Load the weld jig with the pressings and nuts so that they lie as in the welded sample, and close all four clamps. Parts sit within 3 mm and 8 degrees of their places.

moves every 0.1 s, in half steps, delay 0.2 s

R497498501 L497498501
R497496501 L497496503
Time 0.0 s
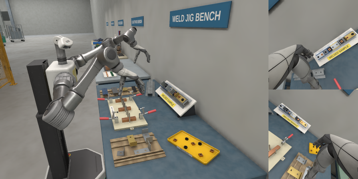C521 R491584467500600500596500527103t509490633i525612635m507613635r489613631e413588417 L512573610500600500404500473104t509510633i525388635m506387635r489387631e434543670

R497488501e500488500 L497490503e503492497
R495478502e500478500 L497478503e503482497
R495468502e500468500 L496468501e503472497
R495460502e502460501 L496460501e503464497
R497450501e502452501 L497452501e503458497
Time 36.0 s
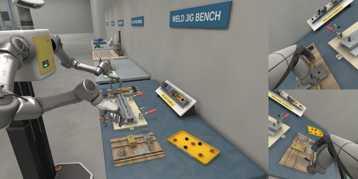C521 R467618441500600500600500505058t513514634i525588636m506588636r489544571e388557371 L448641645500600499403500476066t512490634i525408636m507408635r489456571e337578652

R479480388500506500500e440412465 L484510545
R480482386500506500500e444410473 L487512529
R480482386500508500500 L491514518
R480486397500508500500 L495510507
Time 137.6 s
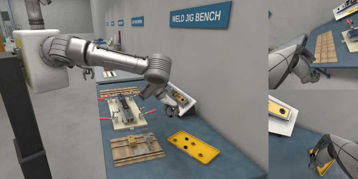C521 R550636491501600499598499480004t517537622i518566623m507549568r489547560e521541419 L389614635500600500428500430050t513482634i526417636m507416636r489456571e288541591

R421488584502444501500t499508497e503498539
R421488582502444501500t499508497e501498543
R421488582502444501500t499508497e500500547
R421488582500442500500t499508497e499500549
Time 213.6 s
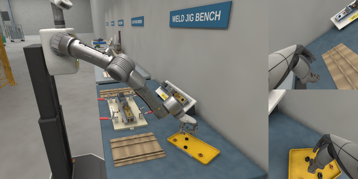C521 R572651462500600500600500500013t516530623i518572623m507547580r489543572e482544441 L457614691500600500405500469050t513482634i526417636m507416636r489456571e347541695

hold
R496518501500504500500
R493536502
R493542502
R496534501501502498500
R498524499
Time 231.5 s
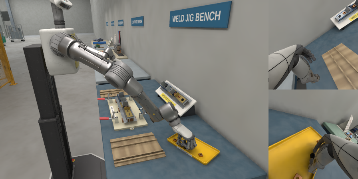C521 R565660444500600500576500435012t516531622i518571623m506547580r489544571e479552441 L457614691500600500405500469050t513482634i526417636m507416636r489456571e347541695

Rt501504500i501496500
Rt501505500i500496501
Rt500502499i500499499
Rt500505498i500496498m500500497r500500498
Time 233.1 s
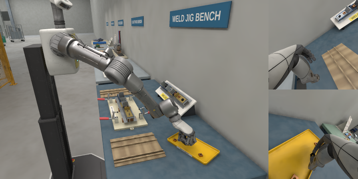C521 R565654445500600500576500435003t518537622i518566623m507548571r489545562e479547438 L457614691500600500405500469050t513482634i526417636m507416636r489456571e347541695

R471492521500486500500t500507498
R450486537500474500500t500507498
R432482552500466500500t500507498
R422480561500460500500t500508498e476470460
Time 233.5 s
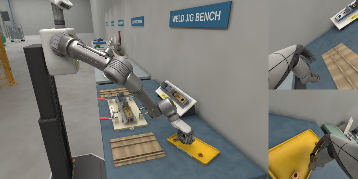C521 R562653447500600500579500439004t517537622i518566623m507548568r489546560e478545436 L457614691500600500405500469050t513482634i526417636m507416636r489456571e347541695

R417482564502458501500t500508497e479470465
R417482565501456503500t500507497
R416480567501454503500t500507497
R416480567501454503500t500507498
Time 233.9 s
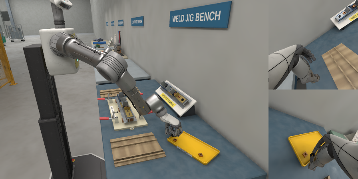C521 R547649459501600499593499462004t517537622i518567623m507548568r489546560e473539427 L457613691500600500405500469050t513482634i526417636m507416636r489456571e347541695

R415480565502456501500t500507498
R414480567502456501500t500507498e485482482
R414480567501456503500t500507498
R416480567501456503500t500507498
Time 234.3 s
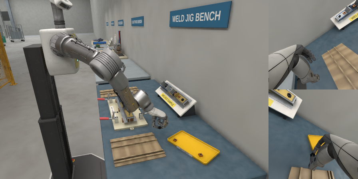C521 R530645473501600499600499494004t517537622i518566623m507548568r489546560e468535420 L457614691500600500405500469050t513482634i526417636m507416636r489456571e347541695

R416480567501454503500t500507498
R414480567501454503500t500507498e499492497
R414480567501456503500t500507497e504492501
R419480566502456501500t500507497e508496507
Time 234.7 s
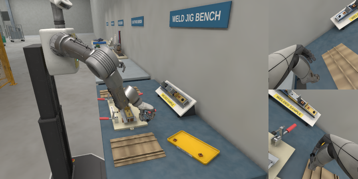C521 R513641488501600499597499526004t517537622i518566623m507548568r489546560e466533418 L457614691500600500405500469050t513482634i526417636m507416636r489456571e347541695

R419482564502456501500t500508498i502492497e510498508
R426486558501460503500t500508498
R438494548501468503500t500508498i501492497
R458504534501478503500t500508497
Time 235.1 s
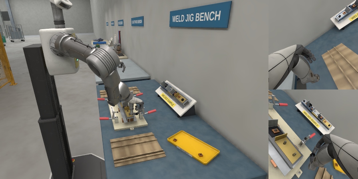C521 R496636502502600499584499554004t517537622i519566623m507548568r489546560e467532419 L457614691500600500405500469050t513482634i526417636m507416636r489456571e347541695

R475512516500486500500t500508497
R489510507t500508497
Rt500508498
Rt500508498
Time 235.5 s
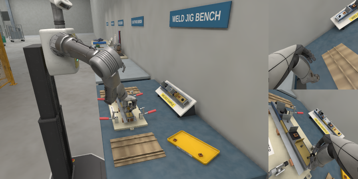C521 R487637509501600499573500568004t517537622i518566623m507548568r489546560e469535421 L457614691500600500405500469050t513482634i526417636m507416636r489456571e347541695

R499498497502500501500t500508498
Rt500509497
Rt500509497
Rt500509497
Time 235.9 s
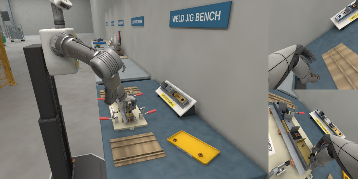C521 R486638510501600500573499569004t517537622i518566623m507548568r489546560e469535421 L457614691500600500405500469050t513482634i526417636m507416636r489456571e347541695

Rt500508497
Rt500508497
Rt500508497
Rt500508497
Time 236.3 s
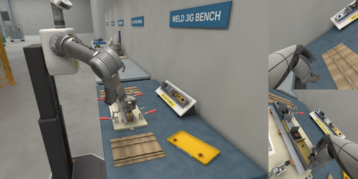C521 R487638510501600500573499569004t517537622i518566623m507548568r489546560e469535421 L457614691500600500405500469050t513482634i526417636m507416636r489456571e347541695

Rt500508497
R496500499t500508497
R496504499t500508497
R497508497t500508498
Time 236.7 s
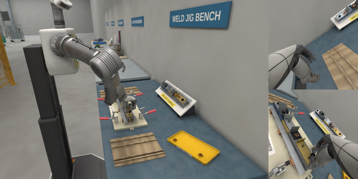C521 R486638510501600500573499569004t517537622i518566623m507548568r489546560e469535421 L457614691500600500405500469050t513482634i526417636m507416636r489456571e347541695

R499510497497498501500t500508498
R499510497t499508497
R498510499500500500500t500508497
R498510499t499508497
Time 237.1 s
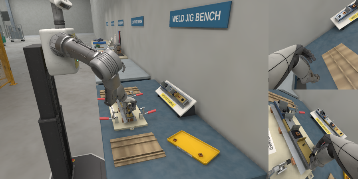C521 R486639509500600499572500569004t517537622i518566623m507548568r489546560e469536421 L457614691500600500405500469050t513482634i526417636m507416636r489456571e347541695

R498510499t499508497
R499510497t499508497
R499510497t499508497e506502506
R498506499t499508497e505504508
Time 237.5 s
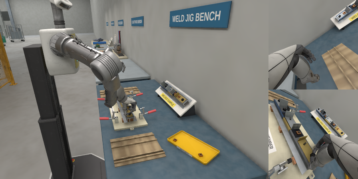C521 R486642509500600499572500569004t517537622i518566623m507548568r489546560e469538422 L457614691500600500405500469050t513482634i526417636m507416636r489456571e347541695

R498502499t499508498
Rt499509497
Rt499509497
Rt499509497
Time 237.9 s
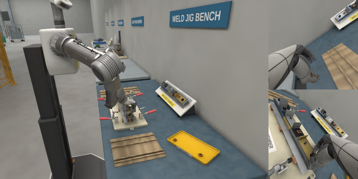C521 R486643509500600499572500569004t517537622i518566623m507548568r489546560e469539423 L457614691500600500405500469050t513482634i526417636m507416636r489456571e347541695

Rt499509497
Rt499509497
R499502497t499509497
Rt499509497
Rt499509497
Rt499509497
Rt499509497
Rt500505499i501496499
Rt500501500i500499500
Rt500499500i500501500
hold
Rt500499500i500501500
Rt500499500i500501500
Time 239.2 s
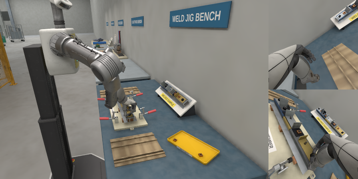C521 R486643509500600499572500569006t517535622i518567623m507548568r489546560e469539422 L457614691500600500405500469050t513482634i526417636m507416636r489456571e347541695

Rt499496500i499504500
Rt499496500i499505500
Rt499496500
Ri499504501
R499490496t500502501i500499502m500499513r500497511
R504468495t500504501i500498502
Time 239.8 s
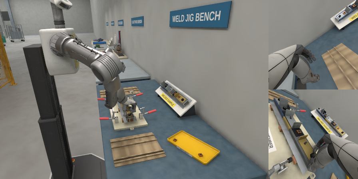C521 R486643509500600499572500569011t517532622i518571622m507548568r489546560e469539423 L457614691500600500405500469050t513482634i526417636m507416636r489456571e347541695

R521456482i501496501
R553464460t501505500i501495500r500500503
R579482441t501505500i501494500e487458483
R590500433t501505500i500494500e488470485
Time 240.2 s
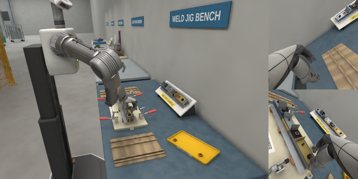C521 R488638508500600499572500569007t517535623i518570624m507547580r489543570e468534421 L457614691500600500405500469050t513482634i526417636m507416636r489456571e347541695

R593512432500502500500t501505500i500494500e491490490
R593516432t501505500i500494500e495504496
R593518432t501505500i501494500
R590518433t501504500i501494499
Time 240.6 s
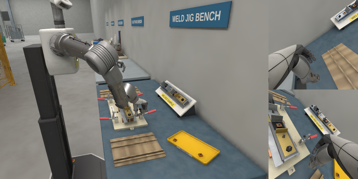C521 R506637495500600499572500569000t518541623i519563624m507547580r489543571e466528417 L457614691500600500405500469050t513482634i526417636m507416636r489456571e347541695

R590518433500502500500t501503499i501496498m500500499
R590518433t501507497i501493496m500500497r500500497
R590518433501502498500t500504498i500496498m500500496
R592520434r500500497
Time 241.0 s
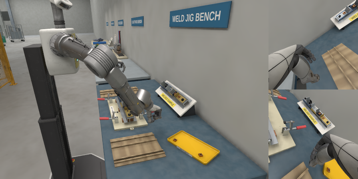C521 R526642481499600499573501569000t519545623i520558624m507547580r489543571e465532417 L457613691500600500405500469050t513482634i526417636m507416636r489456571e347541695

R586520438m500500497r500500497
R575520446i501497498m500500497r500501497
R558520457
R536522472498502499500
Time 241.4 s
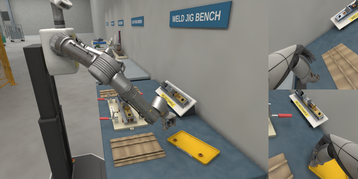C521 R545646467499600500573501568000t519545622i519557624m507548576r489543568e467541421 L457613691500600500405500469050t513482634i526417636m507416636r489456571e347541695

R518516485t500503499
R504508495i500498499
Rt500502499
R498498499
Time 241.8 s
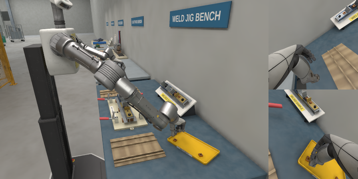C521 R554651460499600500574501568000t519545622i520558624m507548574r489544566e470549427 L457614691500600500405500469050t513482634i526417636m507416636r489456571e347541695

hold
hold
hold
hold
hold
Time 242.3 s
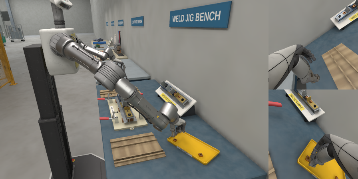C521 R555651460499600499574501568000t519545622i520558624m507548574r489544566e470549427 L457614691500600500405500469050t513482634i526417636m507416636r489456571e347541695

hold
hold
hold
R497496501
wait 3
R498516499
R498530499501500498500
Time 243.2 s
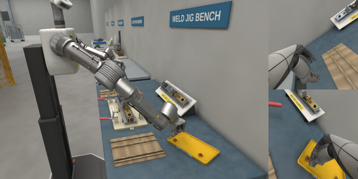C521 R555651460500600499574501567000t519545622i520558624m507548574r489544566e470549427 L457614691500600500405500469050t513482634i526417636m507416636r489456571e347541695

R498530499t500502499
R496522499
R498516499
R500514500
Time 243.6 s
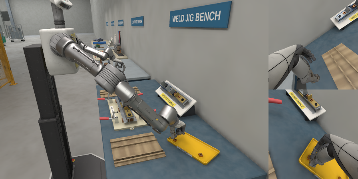C521 R555656460500600500574500567000t519545622i520558624m507548574r489544566e470553429 L457614691500600500405500469050t513482634i526417636m507416636r489456571e347541695

R508508501
R516504504t500502499i500499499
R523504506t501504499i501498499
R525502507500498500500t501507498i501495498m500500499r500501499
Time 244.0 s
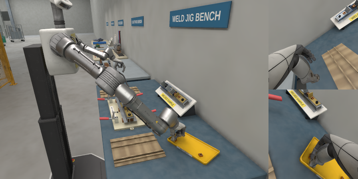C521 R555658460500600500574500568000t519544622i520557623m507547574r489544566e470557431 L457613691500600500405500469050t513482634i526417636m507416636r489456571e347541695

R523502508t502509497i501493497m500500497r500501497
R519500507500500500500
R509490503t502509497m500500497r500501497
R502478501m500500498
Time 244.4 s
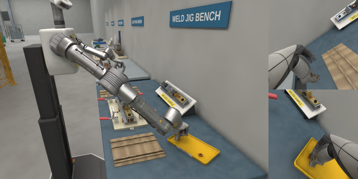C521 R561658462500600500573500568000t519545622i520556622m507548573r489545564e473559437 L457614691500600500405500469050t513482634i526417636m507416636r489456571e347541695

R494470498t500503498i500498498m500500501r500500501
R490472498t499492500i499508500m500499506r500499505
R492484499t497485501i498514501m500500505r500499506
R496494501i498514501m500498505r500499506
